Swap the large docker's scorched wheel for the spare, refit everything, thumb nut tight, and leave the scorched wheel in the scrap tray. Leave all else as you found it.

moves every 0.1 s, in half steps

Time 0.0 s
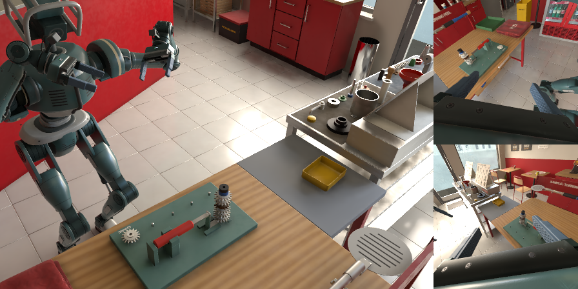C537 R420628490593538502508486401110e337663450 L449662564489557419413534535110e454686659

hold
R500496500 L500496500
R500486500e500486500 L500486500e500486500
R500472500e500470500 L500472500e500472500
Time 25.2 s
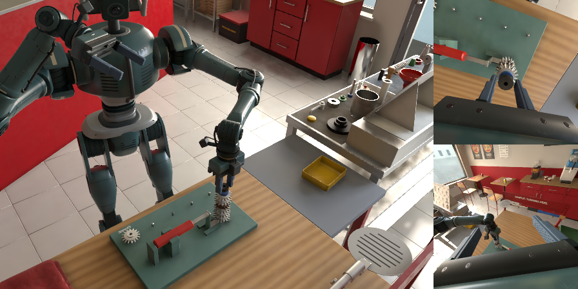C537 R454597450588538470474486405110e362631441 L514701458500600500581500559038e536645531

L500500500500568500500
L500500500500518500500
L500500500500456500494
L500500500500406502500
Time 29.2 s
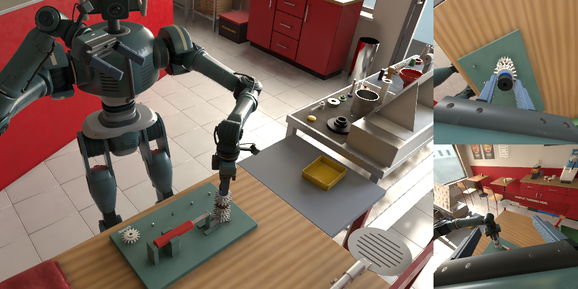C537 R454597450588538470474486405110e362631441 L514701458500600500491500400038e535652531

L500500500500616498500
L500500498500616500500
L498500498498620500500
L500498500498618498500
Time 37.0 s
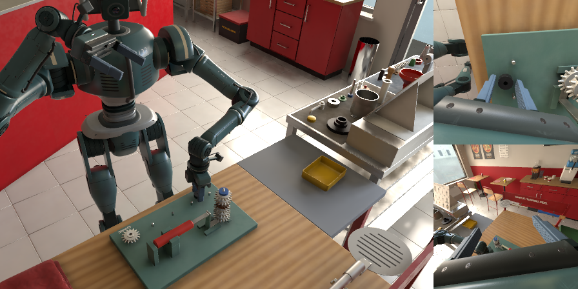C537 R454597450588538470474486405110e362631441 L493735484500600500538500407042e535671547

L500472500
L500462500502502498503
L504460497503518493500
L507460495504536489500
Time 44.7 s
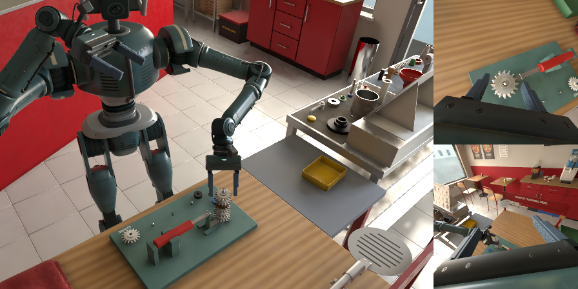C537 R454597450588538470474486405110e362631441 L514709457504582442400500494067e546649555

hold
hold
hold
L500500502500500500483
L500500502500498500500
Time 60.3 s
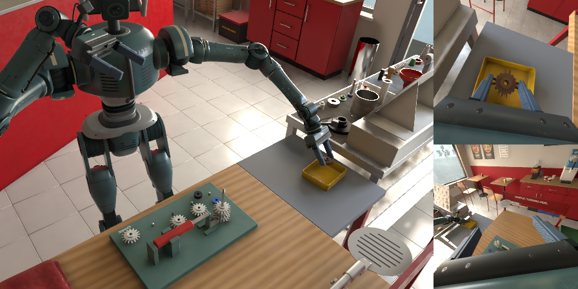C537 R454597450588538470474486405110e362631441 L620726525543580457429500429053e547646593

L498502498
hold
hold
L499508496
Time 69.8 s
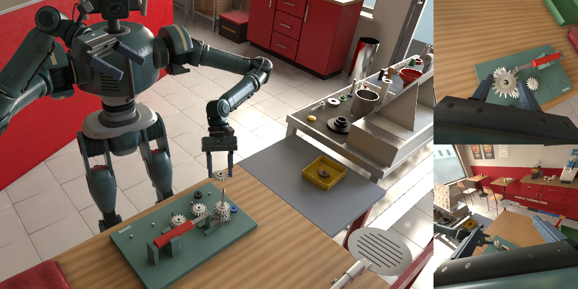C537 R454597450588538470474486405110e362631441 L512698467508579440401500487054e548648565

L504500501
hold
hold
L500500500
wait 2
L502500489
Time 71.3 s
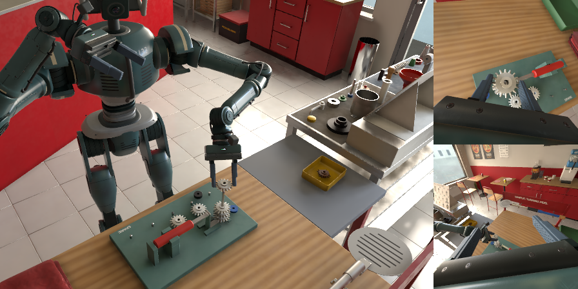C537 R454597450588538470474486405110e362631441 L514699457508579439401500487054e546650557

L500516502
L500510500
hold
L500500500
hold
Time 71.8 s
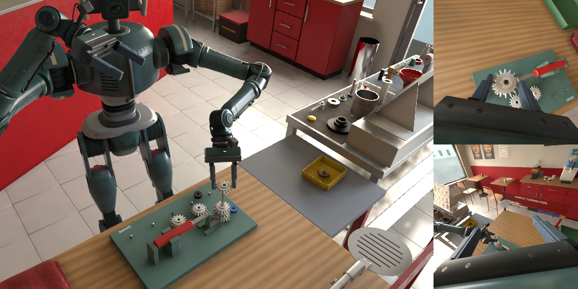C537 R454597450588538470474486405110e362631441 L514701457508579439401500487054e546651557

L500506500
L500528500
L500554500
L502562500e496520499
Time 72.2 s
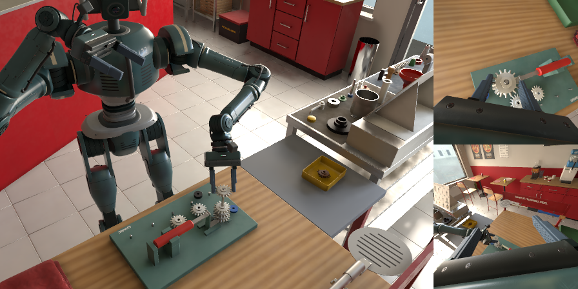C537 R454597450588538470474486405110e362631441 L514707457508579439401500487054e545653557

L502560500
L500546500
L498536502
L500522500
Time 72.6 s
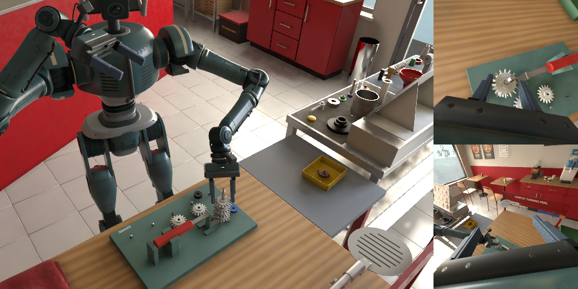C537 R454597450588538470474486405110e362631441 L514718457508579439401500487054e544657557

L500514500
hold
hold
L500502500500498500513
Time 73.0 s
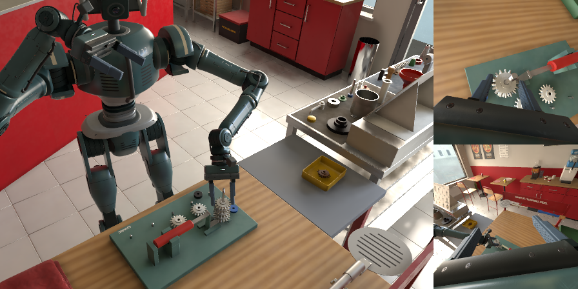C537 R454597450588538470474486405110e362631441 L514719457508579439401500487054e544658557

hold
L500496500
L500488500
L500476500
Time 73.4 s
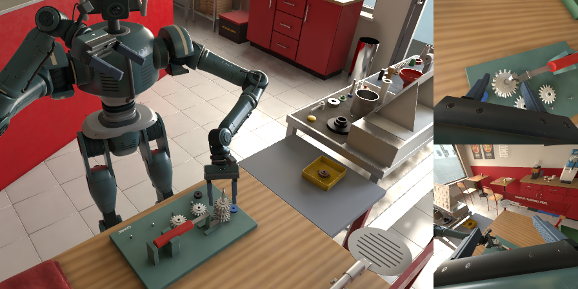C537 R454597450588538470474486405110e362631441 L514718457508579439401500486067e544658557

L498470502
L485472515502500500500
L463478531502502500500
L435488547504504499500e501500506
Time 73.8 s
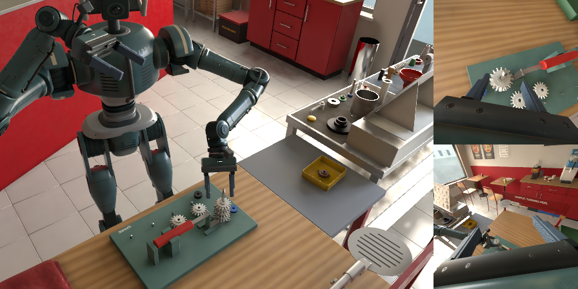C537 R454597450588538470474486405110e362631441 L510712461508579440401500487067e545656558

L419506554504504501500e495508495
L428538526504504501500
L448564493504504501500
L473568485504504499500
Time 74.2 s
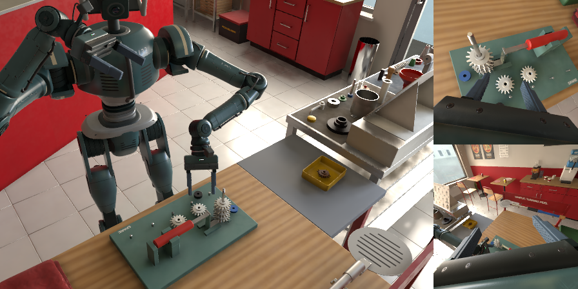C537 R454597450588538470474486405110e362631441 L495719466506581442401500490067e542661554

L493556493504504499500
L500534498
L500518500
L500508500
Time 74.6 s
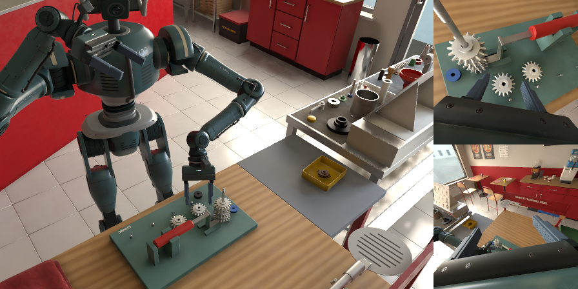C537 R454597450588538470474486405110e362631441 L494728465505582443400500492067e540665553

L500506500
hold
hold
hold
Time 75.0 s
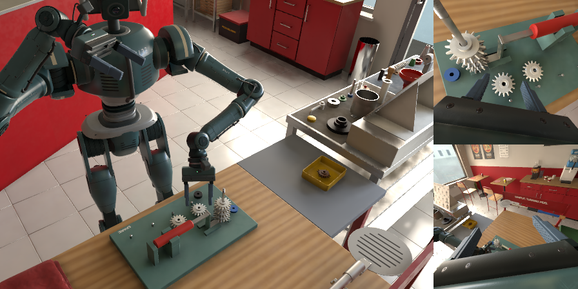C537 R454597450588538470474486405110e362631441 L494728465505582443400500492067e540666553

L500512500500498500500
L502526500
L502530500
L500526500
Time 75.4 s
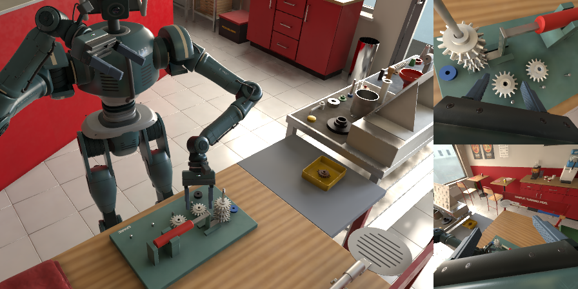C537 R454597450588538470474486405110e362631441 L494734465505582443400500491067e539668553

L498520502
L500510500500498500483
L502504500e501496496
L502502500500498500500
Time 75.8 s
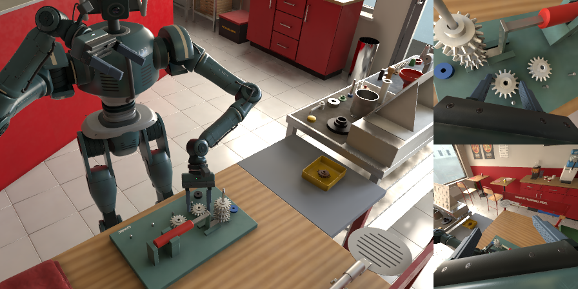C537 R454597450588538470474486405110e362631441 L494736465506582443401500490055e538669552

hold
L500498500500498500500
L500494500
L498486500500498500494
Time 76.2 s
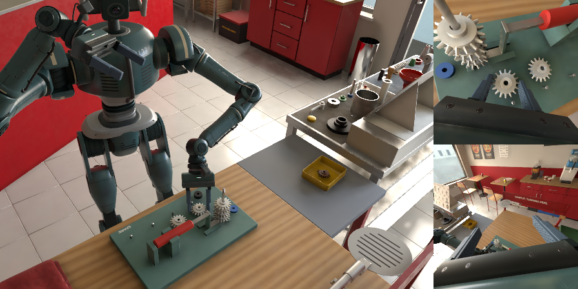C537 R454597450588538470474486405110e362631441 L494735465507582443401500488054e538669552

L500472500
L502460500
L506444501
L511432502
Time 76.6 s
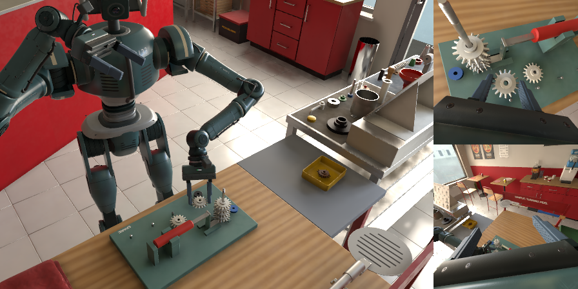C537 R454597450588538470474486405110e362631441 L495725465507582443401500488054e540665553

L521412502e523450512
L531398502500502500500e526440518
L541398502e525440526
L548410505e520448529
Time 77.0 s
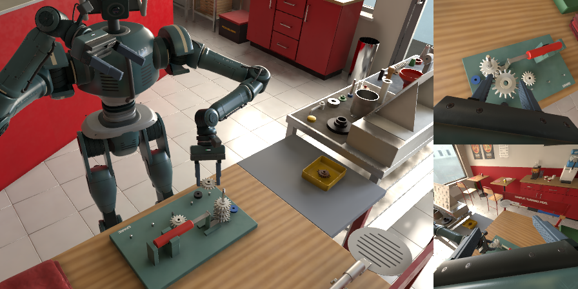C537 R454597450588538470474486405110e362631441 L503703466507582443401500489054e545654557

L550440505e514466532
L545474504e509480529
L533492502
L519498503
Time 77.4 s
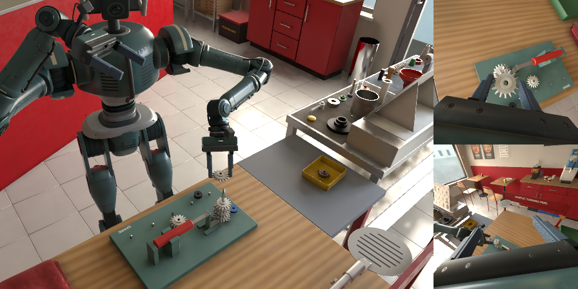C537 R454597450588538470474486405110e362631441 L512698467507582444401500489054e548648563

L508502500
L504502499
hold
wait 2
L500500500498500500500
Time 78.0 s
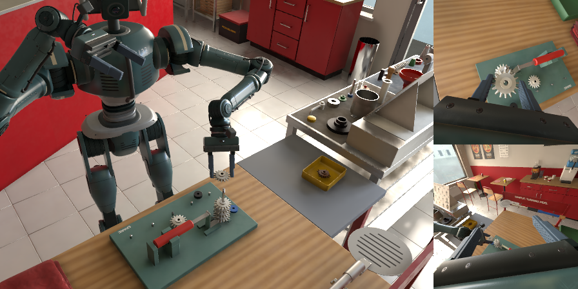C537 R454597450588538470474486405110e362631441 L512698467507582444401500489054e548648563

hold
hold
L502500489
L506500477
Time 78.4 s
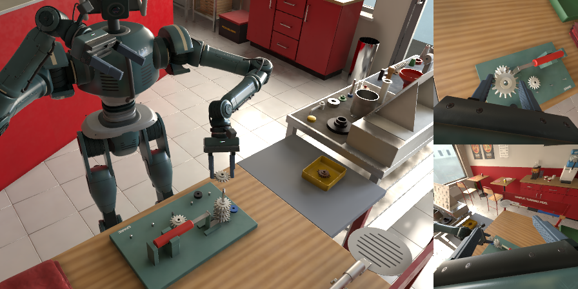C537 R454597450588538470474486405110e362631441 L513698466507582443401500489054e548648563

L507500464
L506500458
L504502467
L504502479
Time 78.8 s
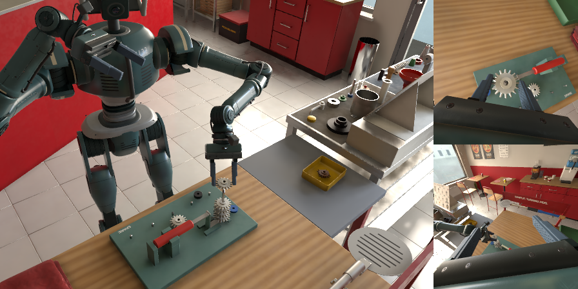C537 R454597450588538470474486405110e362631441 L514698458507582443401500489054e546649557

L502502489
L501504496
L500510500
L500516500
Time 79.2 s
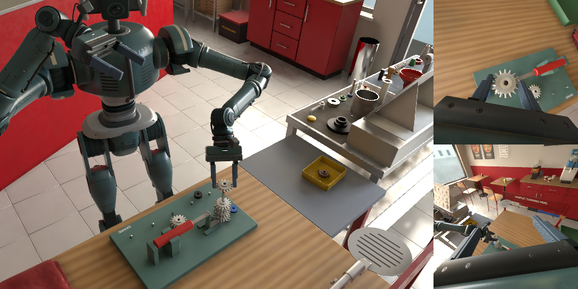C537 R454597450588538470474486405110e362631441 L514700457507582443401500489054e546650556

hold
L500504500
hold
hold
L500520500
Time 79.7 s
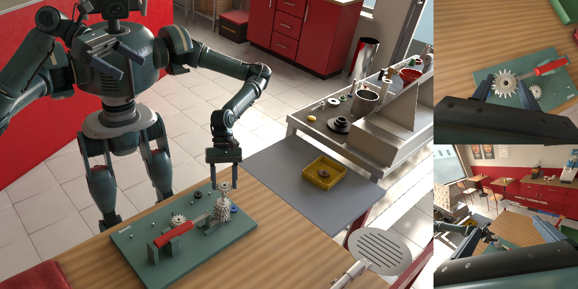C537 R454597450588538470474486405110e362631441 L514701457507582443401500489054e546650556

L500540500
L500548500
L500544500
L502536502e497508496
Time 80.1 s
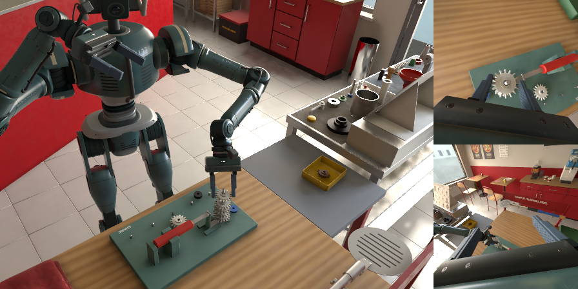C537 R454597450588538470474486405110e362631441 L514711457506582443401500489054e545655556

L502526502
L500518500
L500510500
L500504500
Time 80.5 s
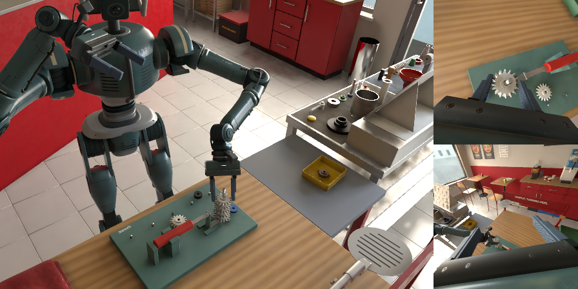C537 R454597450588538470474486405110e362631441 L514714457507582443401500489054e545655555

hold
hold
L500500500502498500513
hold
L500494500500498500500
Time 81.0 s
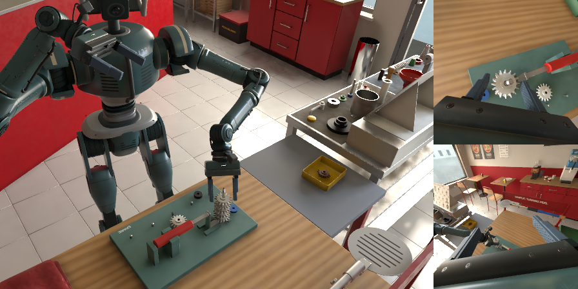C537 R454597450588538470474486405110e362631441 L514714457507582444401500488067e544656555

L500488500
L500478500
L500468500
L500452500
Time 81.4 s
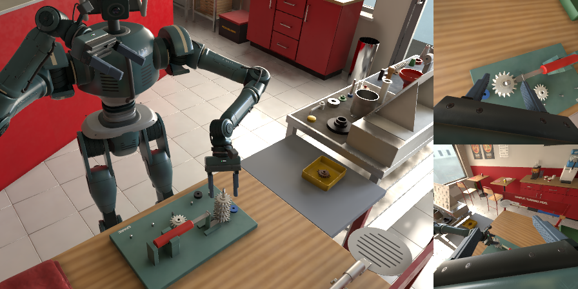C537 R454597450588538470474486405110e362631441 L514708457508582443401500487067e545654555

L494440501500502500500
L469434506
L439442509500502500500
L411488504e486504458
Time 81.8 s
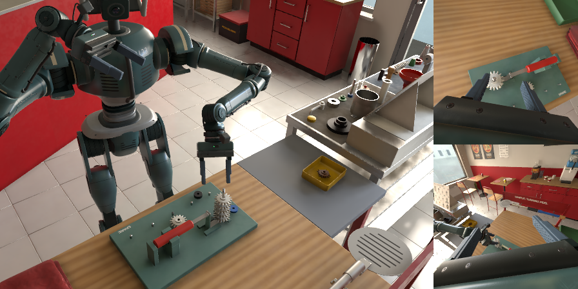C537 R454597450588538470474486405110e362631441 L505696458507582443401501488067e545650553

L395538493500502500500e472526438
L394568479e457544425
L405576469500502500500
L425588471500504500500
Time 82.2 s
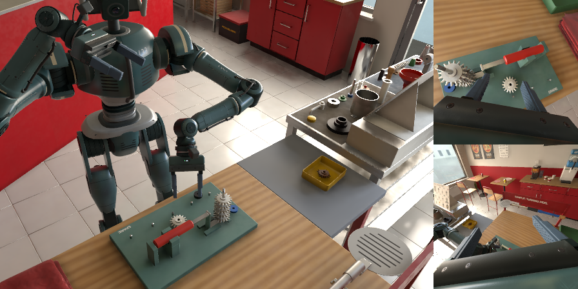C537 R454597450588538470474486405110e362631441 L483710454506582443400501490067e537658538

L450596481
L474586491
L491562498498502500500
L500538500e494512503
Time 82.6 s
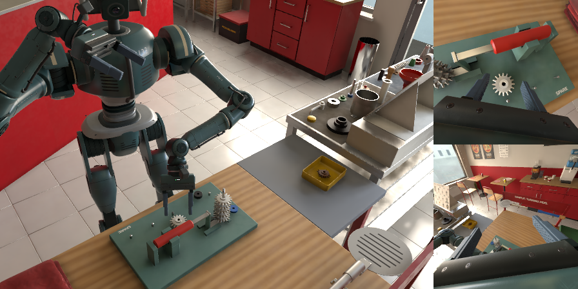C537 R454597450588538470474486405110e362631441 L478727452505581442400500492067e530668535

L500520500
L500508498
L500504500
hold
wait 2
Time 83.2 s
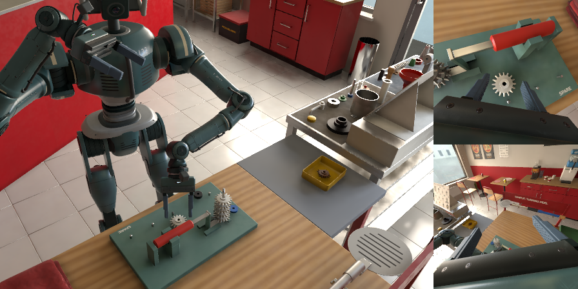C537 R454597450588538470474486405110e362631441 L478729452505581442400500492067e530669535

L500512500
L500524500
L500530500
L502526500
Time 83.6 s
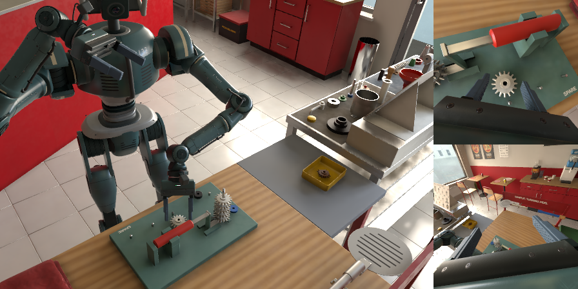C537 R454597450588538470474486405110e362631441 L478733452505581442400500492067e529671535

L500516500
L500510500500500500483
L500506500500498500500
hold
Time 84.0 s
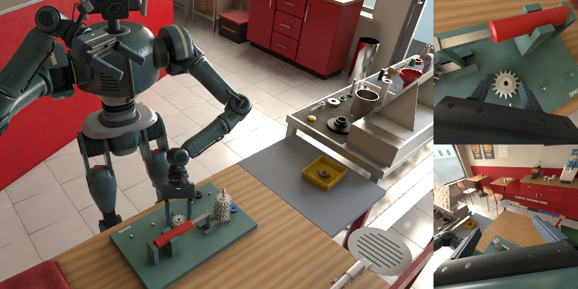C537 R454597450588538470474486405110e362631441 L478735451505581442400500491055e528672535

L500500500500498500500
L500500500500496500500
L500494500500498500494
L500486500
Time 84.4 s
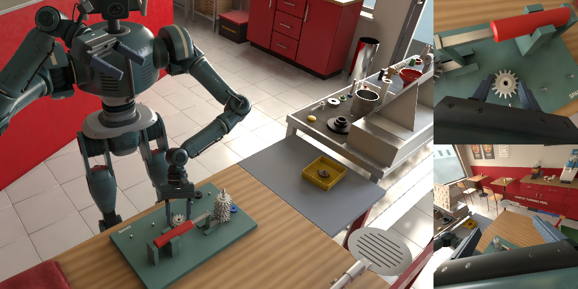C537 R454597450588538470474486405110e362631441 L478735452506581442401500489054e528673535

L500472500
L502460502
L513448506
L526438509e530460511
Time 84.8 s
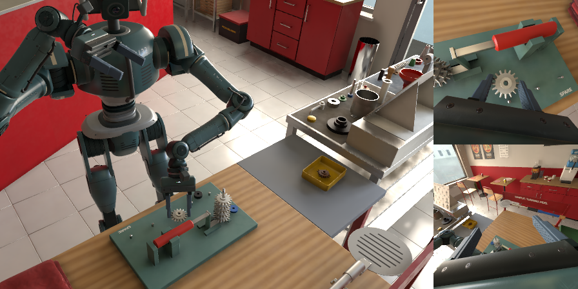C537 R454597450588537470474486405110e362631441 L479727452506581442401500490054e530669536

L542424519
L556414526
L567408530
L573412533
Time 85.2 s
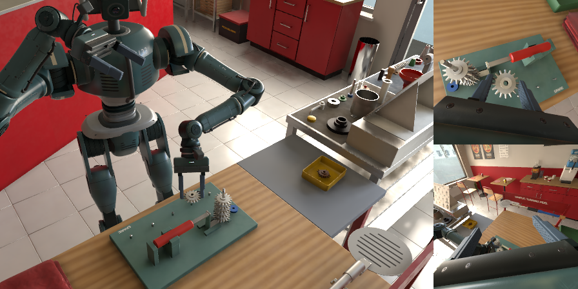C537 R454597450588537470474486405110e362631441 L491708457506581442401500490054e540657544

L580434536e540448570
L582454537e533460577
L571474531e523474569
L551492523e513484548
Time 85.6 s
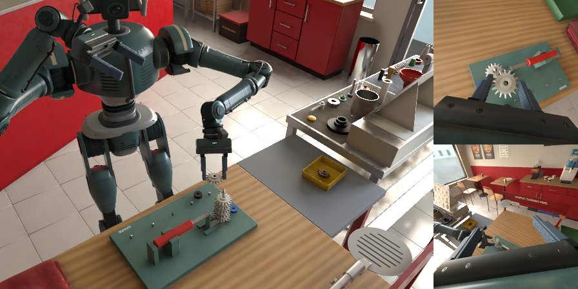C537 R454597450588537470474486405110e362631441 L508698465506582442401500490054e547649560

L531500513
L518500507
L509500502
hold
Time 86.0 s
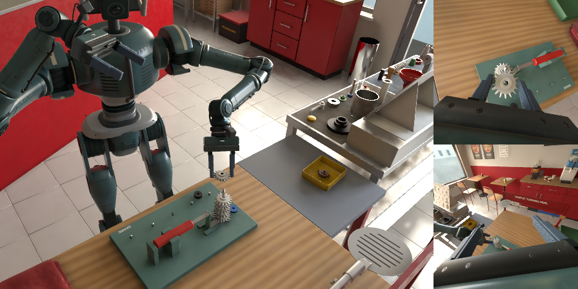C537 R454597450588538470474486405110e362631441 L513698467506582443401500490054e548647564

L502502500
hold
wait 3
L502498489498500500500
L504498477
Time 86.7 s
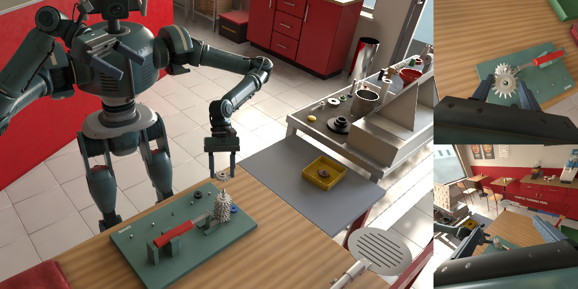C537 R454597450588538470474486405110e362631441 L513698466506581442401500490054e548648564

L506500464
L504502458
L504502467
L504502479
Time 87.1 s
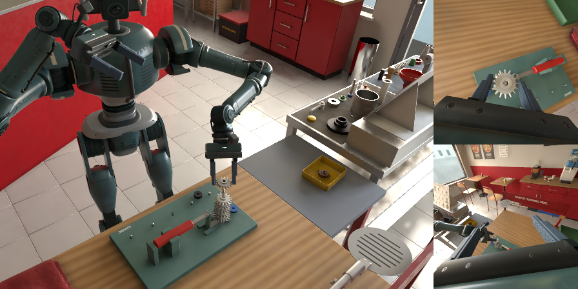C537 R454597450588538470474486405110e362631441 L514698458506581442401500490054e547649557

L502502489
L502504498
L500510500
L500514500
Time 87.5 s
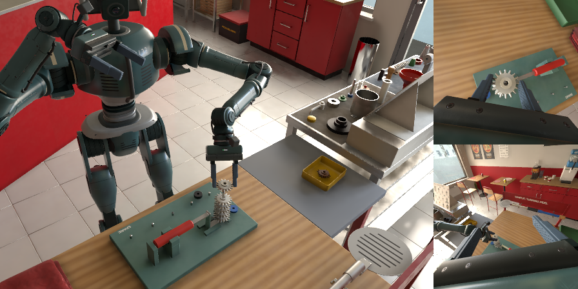C537 R454597450588538470474486405110e362631441 L514699457506581442401500490054e546649556

L500510500
hold
hold
L500520500
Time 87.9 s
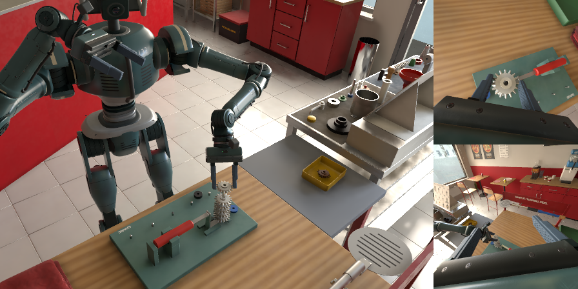C537 R454597450588538470474486405110e362631441 L514700457506581442401500490054e546650556

L500538500
L500538500
L500528502
L500518500
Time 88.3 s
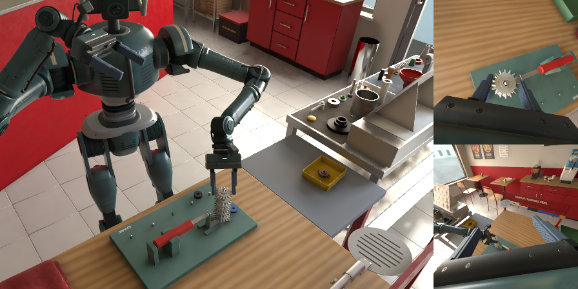C537 R454597450588538470474486405110e362631441 L514708457506581442401500490054e545653556

L502510500
hold
hold
hold
hold
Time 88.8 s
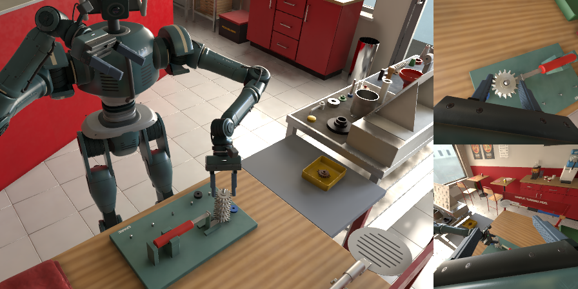C537 R454597450588538470474486405110e362631441 L514709457506581442401500490054e545654556

L500500500500498500513
hold
L500494500
L500488500e502490498
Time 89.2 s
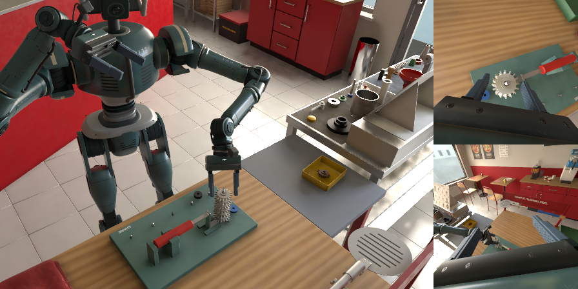C537 R454597450588538470474486405110e362631441 L514708457507581442401500489067e545654556

L500478500e504482497
L499474504500500500475
L495484525502498500500
L489502549
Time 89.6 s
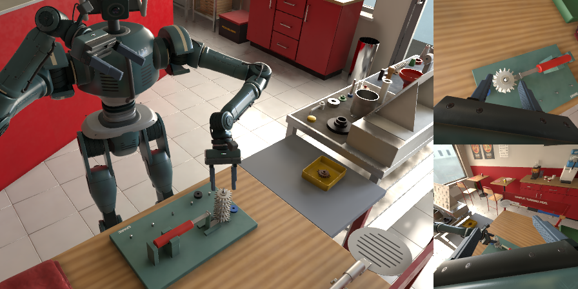C537 R454597450588538470474486405110e362631441 L514704461507582443401501488051e546651558

L485532570502498500500
L481562583
L486586568502496502500
L492596542
